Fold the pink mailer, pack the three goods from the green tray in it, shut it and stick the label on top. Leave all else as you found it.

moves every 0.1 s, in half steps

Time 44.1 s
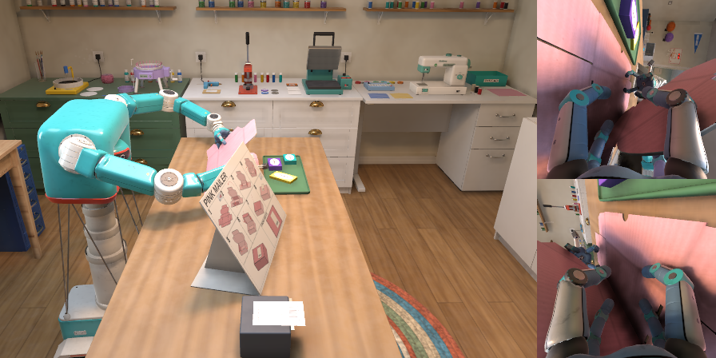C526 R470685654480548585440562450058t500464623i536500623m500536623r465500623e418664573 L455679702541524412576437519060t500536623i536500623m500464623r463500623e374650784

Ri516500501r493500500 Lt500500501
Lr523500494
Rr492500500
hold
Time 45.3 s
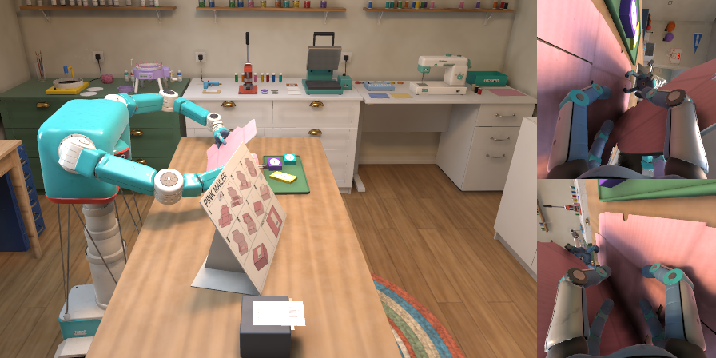C526 R470685654480548585440562450058t500464623i536500623m500536623r464500623e418664573 L455679702541524412576437519059t500536623i536500623m500464623r463500623e374650784

Rr492500500
Rm500527499 Lt500501500
hold
Lm500499499
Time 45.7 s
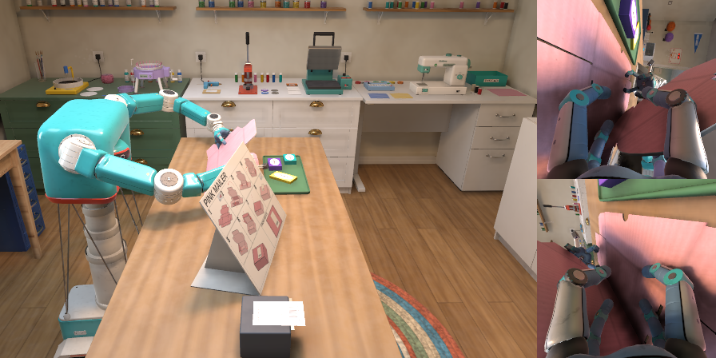C526 R470685654480548585440562450058t500464623i536500623m500536623r463500624e418664573 L455679702541524412576437519059t500536623i536500623m500464623r463500623e374650784

Rr493500499
hold
hold
Lr524500494
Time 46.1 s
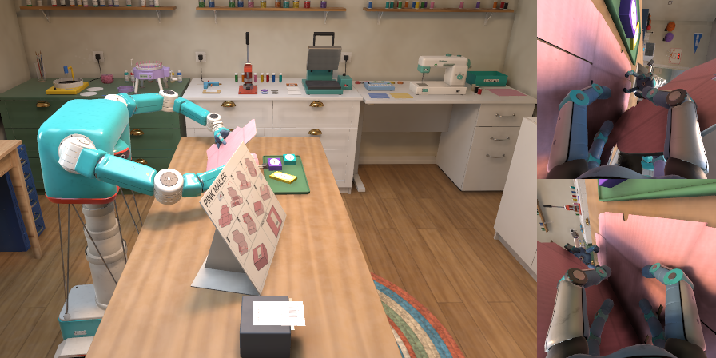C526 R470685654480548585440562450058t500464623i536500623m500536623r464500623e418664573 L455679702541524412576437519060t500537623i536500623m500463622r463500623e374650784

Lt500500501m500500501r525500494
hold
Rm500528499
hold
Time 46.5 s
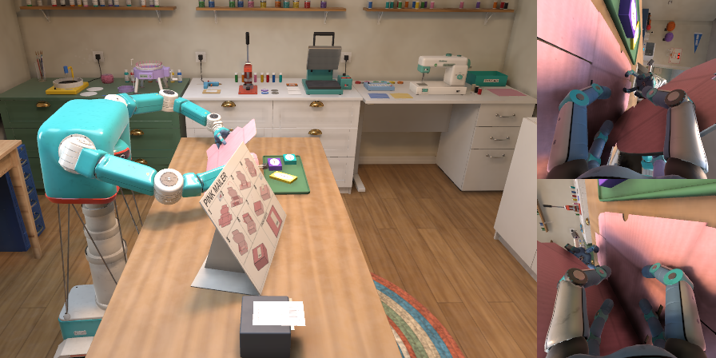C526 R470685654480548585440562450058t500464623i536500623m500536623r464500623e418664573 L455678702541524412576437519061t500537624i536500623m500463623r463500623e374650784

Lm500501500r524500493
hold
hold
Lt500500499
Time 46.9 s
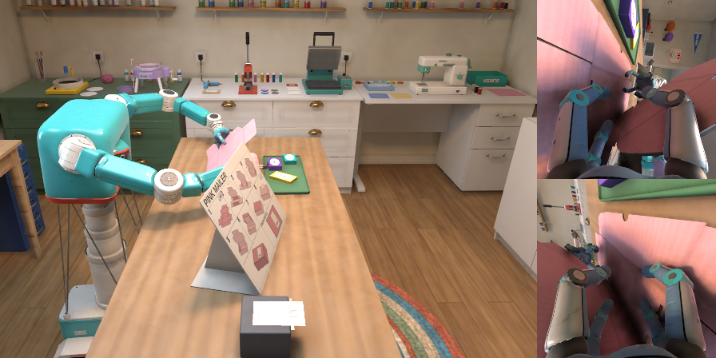C526 R470685654480548585440562450058t500464623i536500623m500536623r464500623e418664573 L455678702541524412576437519060t500537624i536500623m500463623r463500623e374650784

hold
hold
hold
hold
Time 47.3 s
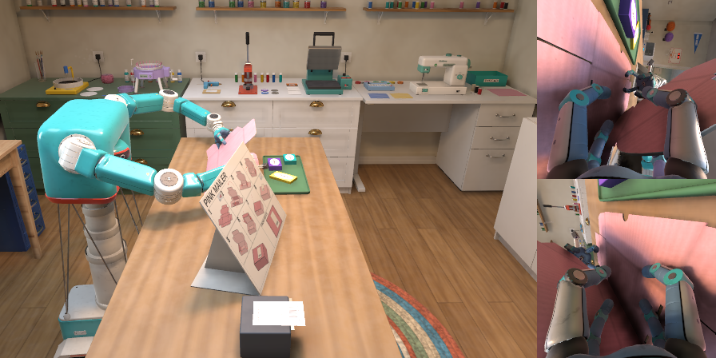C526 R470685654480548585440562450058t500464623i536500623m500536623r464500623e418664573 L455678702541524412576437519060t500537623i536500623m500463623r463500623e374650784

Rm500529499
hold
hold
hold
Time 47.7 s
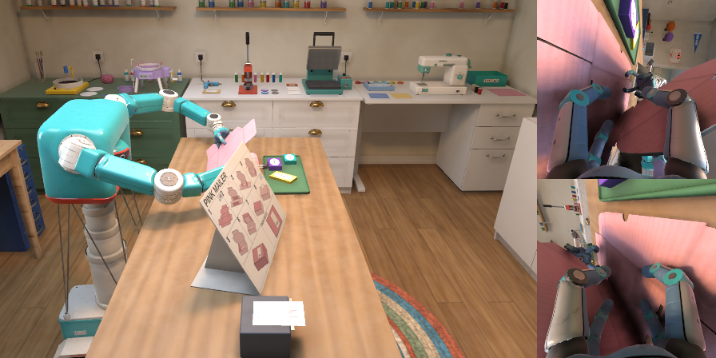C526 R470685654480548585440562450059t500464623i536500623m500536623r464500623e418664573 L455678702541524412576437519060t500537623i536500623m500463623r463500623e374650784

hold
Lt500499501m500501500
Rr492500500
hold
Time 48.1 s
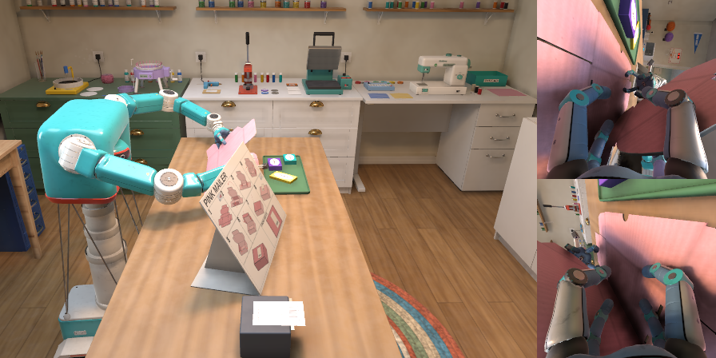C526 R470685654480548585440562450059t500464623i536500623m500536623r464500623e418664573 L455678702541524412576437519059t500536623i536500623m500464623r463500623e374650784

Lr524500492
hold
hold
hold
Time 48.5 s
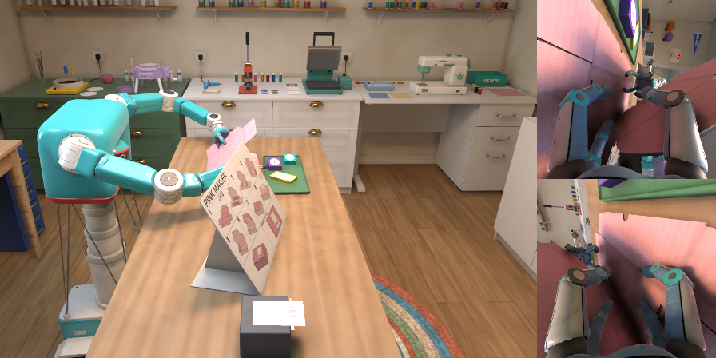C526 R470685654480548585440562450059t500464623i536500623m500536623r463500623e418664573 L455678702541524412576437519058t500536624i536500623m500464623r464500623e374650784

hold
Rm500530498r493500499 Lt500501500m500499500
Lt500501500r523500493
Lt500501499
Rr493500499
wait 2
Rr492500500
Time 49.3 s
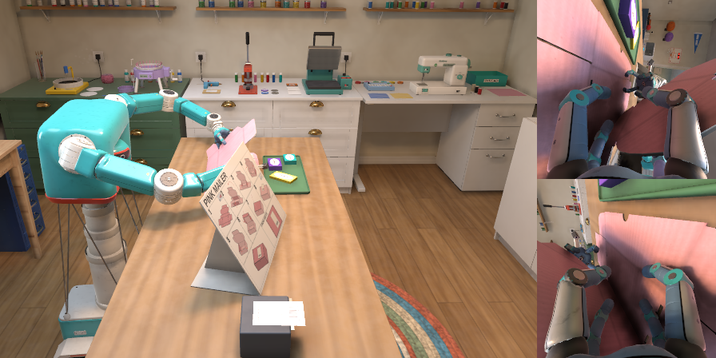C526 R470685654480548585440562450059t500464623i536500623m500536623r464500623e418664573 L455678702541524412576437519060t500537623i536500623m500463623r464500623e374650784

hold
Lr522500493
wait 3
Rm500531498 Lt500499500
hold
Ri516500500
hold
